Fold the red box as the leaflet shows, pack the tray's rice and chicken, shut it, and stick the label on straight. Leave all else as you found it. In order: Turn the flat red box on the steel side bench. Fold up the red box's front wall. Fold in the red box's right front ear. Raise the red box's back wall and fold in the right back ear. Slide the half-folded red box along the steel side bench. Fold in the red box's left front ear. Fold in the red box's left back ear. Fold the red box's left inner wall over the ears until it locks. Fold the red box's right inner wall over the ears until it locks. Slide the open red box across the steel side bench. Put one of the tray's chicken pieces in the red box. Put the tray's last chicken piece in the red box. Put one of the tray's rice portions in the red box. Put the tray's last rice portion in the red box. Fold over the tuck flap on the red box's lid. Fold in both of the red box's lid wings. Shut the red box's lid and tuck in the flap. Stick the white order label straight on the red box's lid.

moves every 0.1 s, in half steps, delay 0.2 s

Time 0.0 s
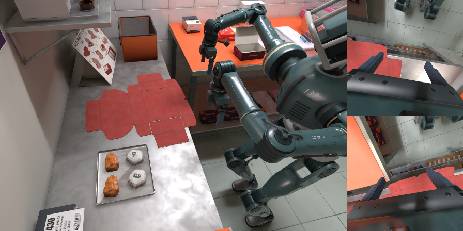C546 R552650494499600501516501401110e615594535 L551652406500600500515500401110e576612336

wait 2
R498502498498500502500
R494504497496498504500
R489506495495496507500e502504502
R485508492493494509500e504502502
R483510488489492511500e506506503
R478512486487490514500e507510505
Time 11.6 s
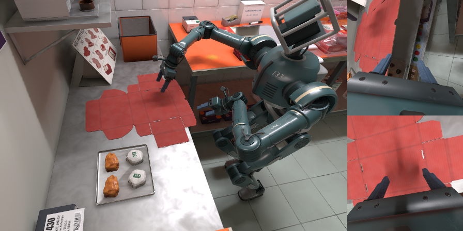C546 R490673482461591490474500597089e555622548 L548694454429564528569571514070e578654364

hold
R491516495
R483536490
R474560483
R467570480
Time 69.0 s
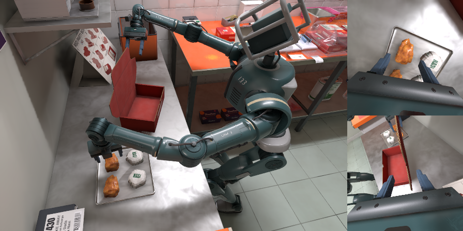C546 R457632493489567426401502516059e534617524 L443679369494598518594499534076e521633345

L497542508
L498528504500500500497
L498514504
L500504502
hold
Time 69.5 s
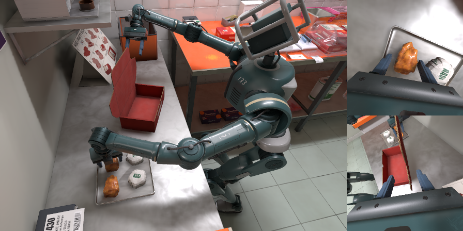C546 R457632493489567426401502516059e534617524 L442689371494598520594499534070e520638346

L500500498500498500497
hold
L500500500500500500497
hold
L500500500500500500497
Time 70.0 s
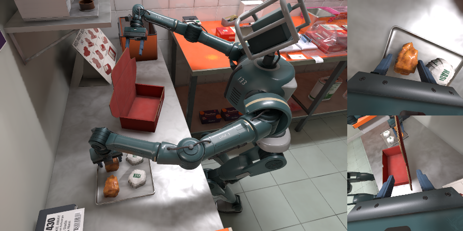C546 R457632493490567426401502516059e534617524 L442690371493598520594499535064e520639346

hold
L500500500500500500497
hold
L500500500500500500497
hold
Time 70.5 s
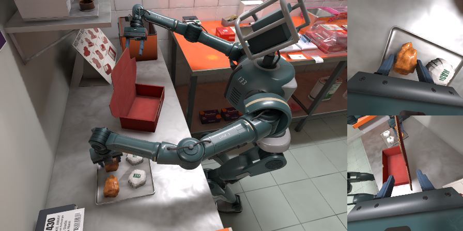C546 R457632493490567426401502516059e534617524 L442690371493598520594499534058e520639346

L500500500500500500497
hold
L500500500500500500497
hold
L500500500500500500497
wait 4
L502498500
hold
hold
hold
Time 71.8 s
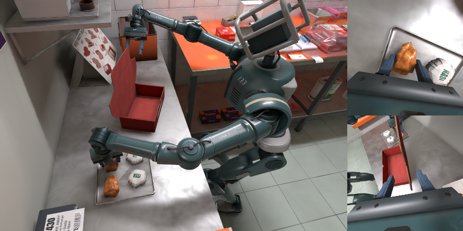C546 R457632493490567426401502516059e534617524 L442690371493598520594499534055e520639346

L500484500
L500466502
L507440511
L517426524500502500500
L533422544500508500500
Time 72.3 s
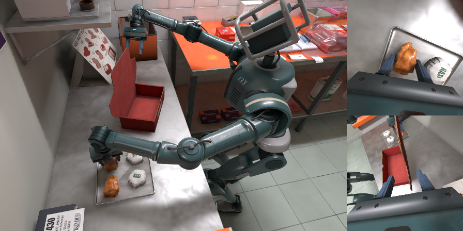C546 R457632493490567426401502516059e534617524 L443686371493598520594499535055e520637346

L550430565500514500500
L564444581500522500500
L571458591500528500500
L568470601500530500500
L560476606500528500500
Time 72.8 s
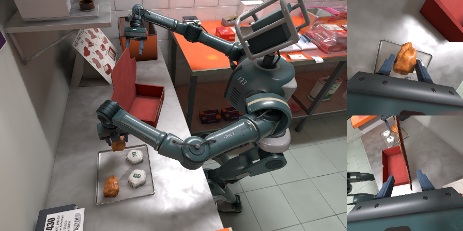C546 R457632493490567426401502516059e534617524 L453668384495598520597500525055e522631341

L551484615502522498500
L540490618502516498500
L532498621500514500500e473488565
L528500622500514500500
L526502622502514500500
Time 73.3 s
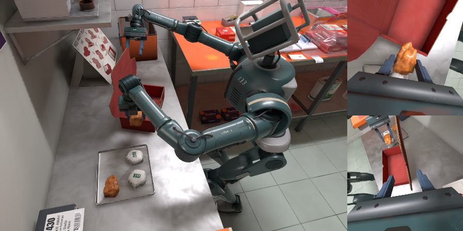C546 R457632493490567426401502516059e534617524 L469662413500598521600500502055e519630349

L524502622502512500500
L524502622500512500500
L524506618500512500500
L521528596502510500500
L516550573502508500500
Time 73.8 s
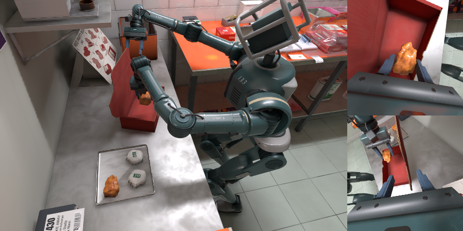C546 R457632493490567427401502516059e534617525 L476663447503598520600499490055e513627373

L509572541
L506582519
L503576506
L502562504
L500548502
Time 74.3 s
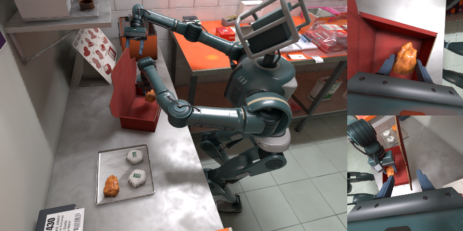C546 R457632493490567426401502516059e534617525 L480677463504598520599499484055e513634386

L498536500
L498518500
hold
hold
hold
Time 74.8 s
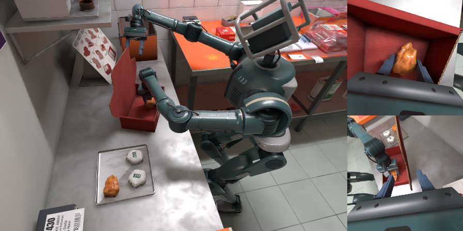C546 R457632493490567426401502516059e534617525 L480689464504598521599499484055e513640386

L500500498500500500513
hold
L500500500
hold
L500490498
L499474494
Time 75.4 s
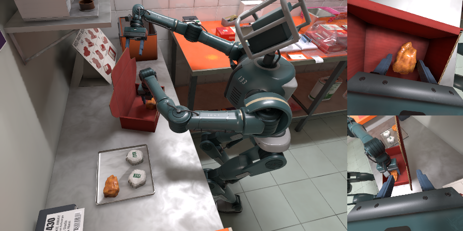C546 R457632493489567426401502516059e534617525 L480689464504598521599499484068e513640386

L497448492
L493420495
L488404485
L486404467500496500500
L482428434500492500503
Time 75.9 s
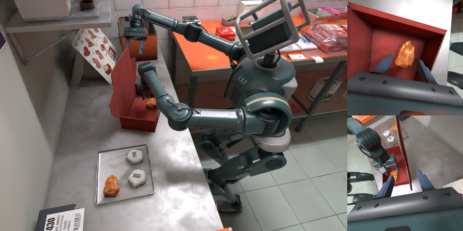C546 R457632493490567426401502516059e534617525 L479679463504598521599499484068e513634385

L478466400500488500500
L475494374500484500500
L474502364498482500500
L474502362498482500500
L474500364500482500500
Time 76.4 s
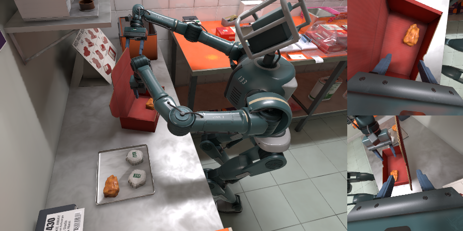C546 R457632493490567426401502516059e534617525 L474664442502598521600500493071e513628369

L474502364500482498504
L472504362500482498500
L471508366498482500500
L469514371498484500500
L467518375500484500500
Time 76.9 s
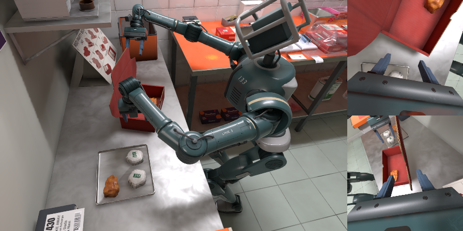C546 R457632493489567426401502516059e534617525 L467664409499598521600499508075e521630344

L468522377500484500500
L466524377498484500500
L466526377498484500500
L466526381500486500500
L467524385500486500500
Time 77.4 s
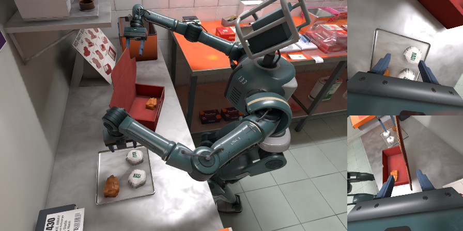C546 R457632493489567426401502516059e534617525 L457669371495598520597500525075e529632332

L473518404498488500500
L483512436498492500500
L490506465
L494502487
hold
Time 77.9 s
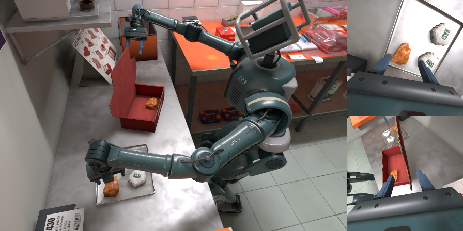C546 R457632493489567426401502516059e534617525 L450675344493598520593499536075e528632332

L498500502500498500500
hold
hold
L498512502492516499500
L494526503485532496500
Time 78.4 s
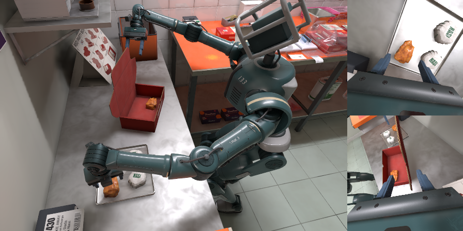C546 R457632493489567426401502516059e534617525 L449675342493598520593499537075e528632333

L493544505487532495500
L495558507490524497497
L498556504494514499500
L500542504498506500497
L500522504
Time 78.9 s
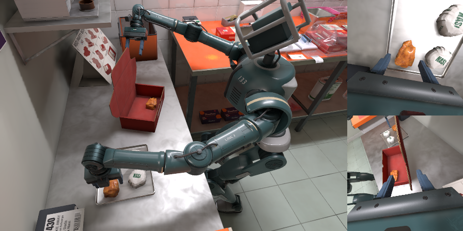C546 R457632493489567426401502516059e534617525 L448684343498599511599500517072e524634339

L500508502500500500497
hold
L500500500500500500497
hold
L500500500500500500497
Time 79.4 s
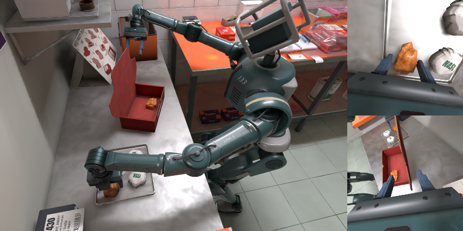C546 R457632493489567426401502516059e534617525 L448690344499599510599500514066e524637339

hold
L500498500500500500497
hold
L500500500500500500497
hold
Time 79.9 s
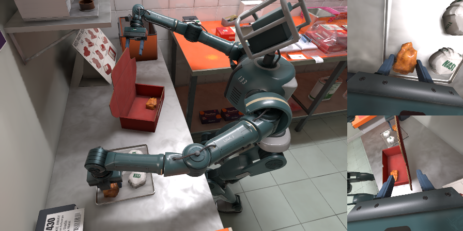C546 R457632493489567426401502516059e534617525 L448690344499599510599500514057e524637339

L500500500500500500497
hold
L500500500500500500497
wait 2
L498484500500500500497
L500464502
L508438513
L515422528
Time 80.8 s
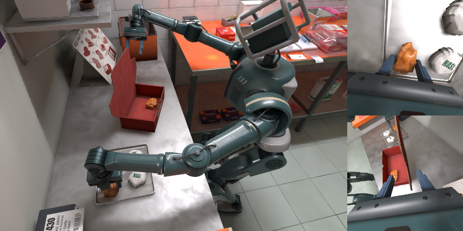C546 R457632493490567426401502516059e534617525 L448689343499599510599499514055e524636339

L525424558500502500500
L532438585500506500500
L534456607500510500500
L534472617500510500500
L532478623502512500500
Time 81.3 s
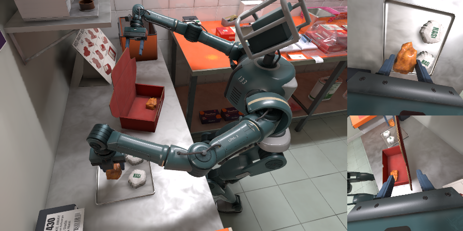C546 R457632493490567426401502516059e534617525 L453671356499599510599500512054e526630335

L534478625502512498500
L534480625500512498500e478486539
L534482625500512500500
R500500500 L532486623502512500500
L532490623502514500500
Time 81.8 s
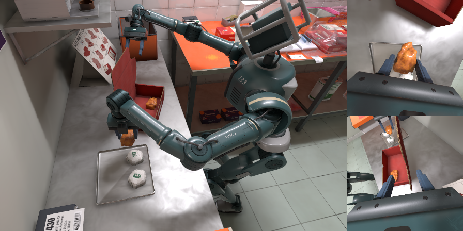C546 R457632493490567426401502516059e534617524 L463664388500600510600499502054e523628341

L532498623502516500500
L532506621500514500500
L528526603500512500500
L522546582502510500500
L514568549502506500500
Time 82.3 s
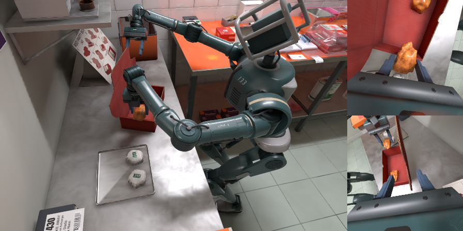C546 R457632493490567426401502516059e534617524 L471663418501599510599500490054e516627358

L506582521
L503582508
L502568504
L500552502
L498536500
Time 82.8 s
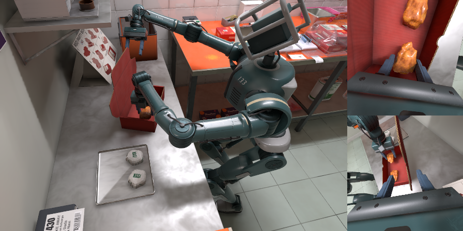C546 R457632493490567426401502516059e534617524 L475681434502599510599499484054e514636364

L498518500
hold
hold
L500500500500500500513
hold
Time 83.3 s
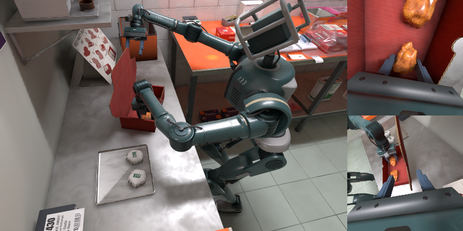C546 R457632493490567426401502516059e534617524 L475689434502599511599500484054e514640364

hold
hold
L500496500
L500482498
L498464496
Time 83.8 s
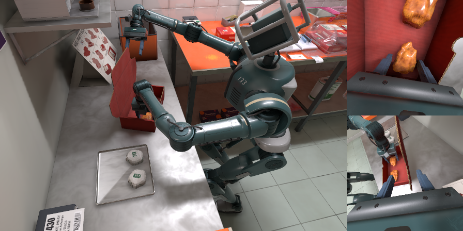C546 R457632493490567426401502516059e534617524 L475689434502599511599499484067e514640364

L495434494
L493410491500498500503
L487404477502490502500
L483414456504476504510
L479448420511452507500
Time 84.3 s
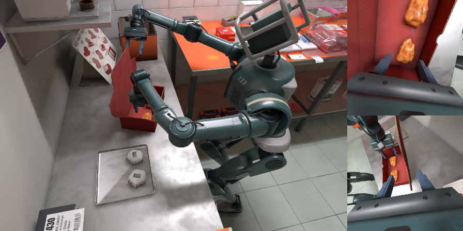C546 R457632493489567426401502516059e534617524 L474673432502599511599500485070e514633364

L476480392517432510511
L476504378519422512500
L480510377519420512503
L494520382517420512500
L507530386517420512500
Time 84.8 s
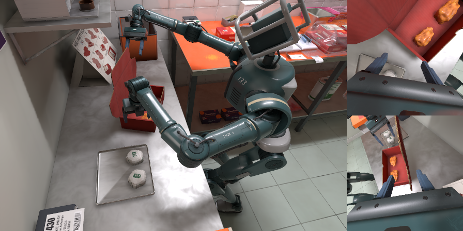C546 R457632493490567426401502516059e534617524 L468664407485597521592506539092e522631343

L518540395517422512500
L525544406517428510500
L522538429513444509500
L515524456509464505500
L508512481504482502500
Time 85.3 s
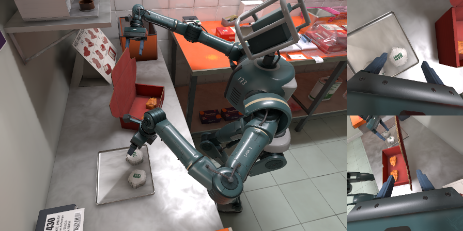C546 R457632493490567426401502516059e534617524 L471674379461590517544502590092e543636318

hold
hold
hold
L494514501
L488530501e493500505
L482546504
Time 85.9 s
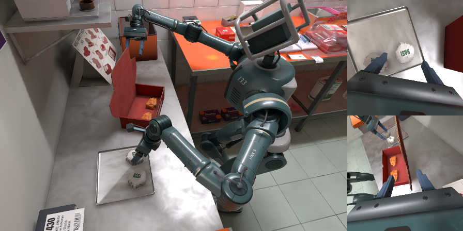C546 R457632493490567426401502516059e534617524 L472676375457589515533500595092e549637314

L477550507500500500497
L479548508
L483536506500500500497
L492518503
hold
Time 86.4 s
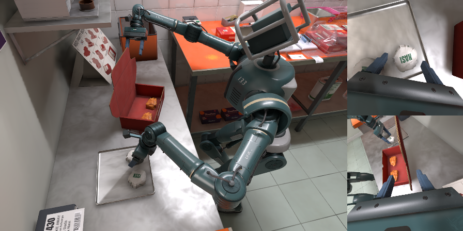C546 R457632493489567426401502516059e534617524 L467687376458589515533500594089e546640316

hold
L500498500500500500497
hold
L500500500500500500497
hold
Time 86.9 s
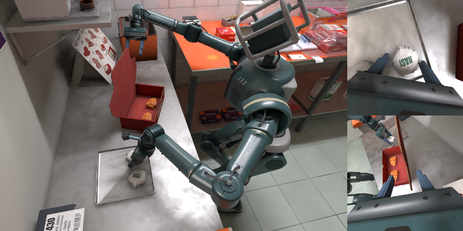C546 R457632493489567426401502516059e534617524 L467689377458589515533500594083e545641317

L500500500500500500497
hold
L500500500500500500497
hold
L500500500500500500497
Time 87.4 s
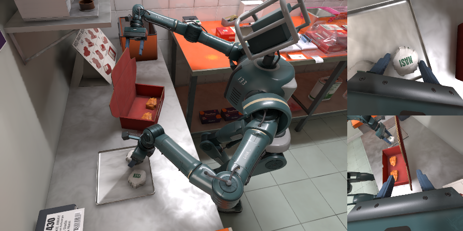C546 R457632493490567426401502516059e534617524 L466689377458589515533500594077e545641317

hold
L500500500500500500497
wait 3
L500484500
L500466502
L505442511
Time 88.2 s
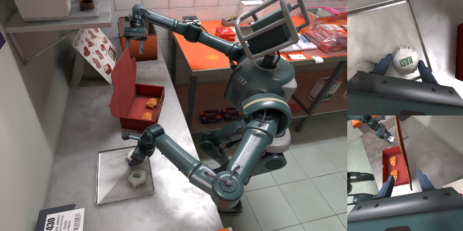C546 R457632493490567426401502516059e534617524 L466689377458589515533500594071e545641317

L513426527
L508418549500496502500
L500422572500492500500
L491436596500488500500
L484454609500486500500e423476579
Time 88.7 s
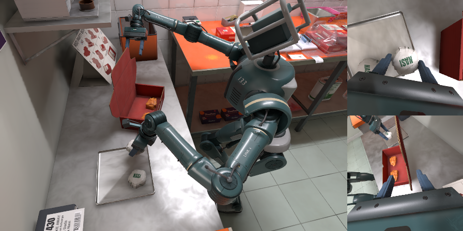C546 R457632493489567426401502516059e534617524 L468674382457589515532500595071e542637319

L485470618500488500500e429478587
L492484620500492500500e436484594
L496496621500494500500e445492597
L496500623500496502500e452492604
L498502623500496502500e462488605
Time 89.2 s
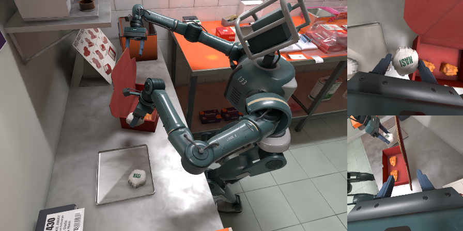C546 R457632493490567426401502516059e534617524 L466663411457590510522500598071e523631340

L498502623500496500500e469492612
L498500623502496500500e477490617
L500506621502496500500e487496614
L497528599500496502500e495508597
L494552573
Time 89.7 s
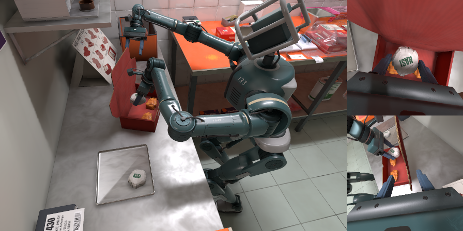C546 R457632493489567426401502516059e534617524 L465663445456590508518500598071e513629370

L491574541
L490582519
L491576507
L492564503
L496548502
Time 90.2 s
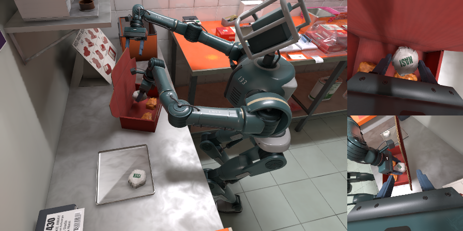C546 R457632493490567426401502516059e534617525 L464677462456589507516500599071e513635387

L498534500
L500518500
hold
hold
hold
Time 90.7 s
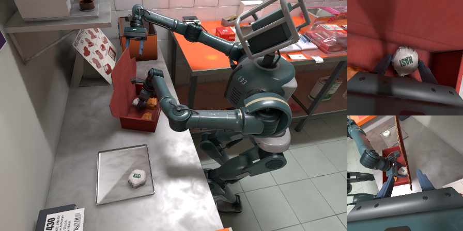C546 R457632493489567426401502516059e534617524 L463689463455589507516500599071e513641388

L500500500500500500513
hold
hold
L500500500
L504492500
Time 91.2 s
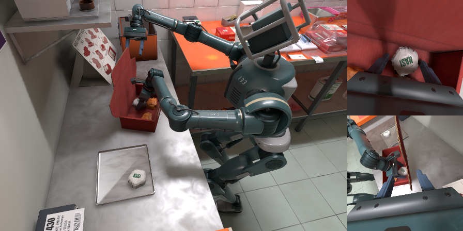C546 R457632493490567426401502516059e534617524 L463689463455589507516500599084e513641388

L510480499
L514458496
L517432492
L518410482
L517402472
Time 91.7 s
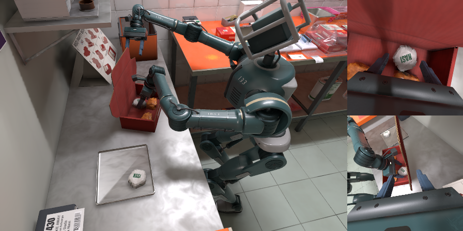C546 R457632493490567426401502516059e534617524 L465683462455589507516500599084e513639387

L512420448500500500503
L504456415
L497484388
L494496374
L493500372500500498503
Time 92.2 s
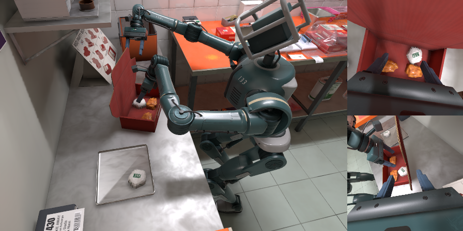C546 R457632493490567426401502516059e534617524 L468664447455589507516500599087e513629375

L493502372
L495502370
L497504369
L501506373
L510512376
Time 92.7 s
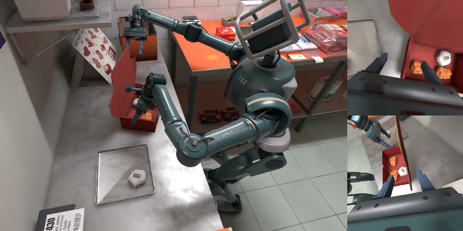C546 R457632493490567426401502516059e534617524 L466664412456589508516500599090e521632344

L519520381498500500503
L525524384
L529526386
L531528388
L532528392
